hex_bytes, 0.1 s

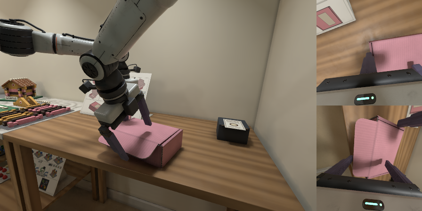R -59 219 449, 25 87 43, 44 -50 75, 128. L -133 213 627, 5 100 8, 86 -1 -51, 0. Base. Camera 301, 1 24 97, 100 -4 0

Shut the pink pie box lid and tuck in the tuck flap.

80281482E800800800000800800800800800800FF8800800800
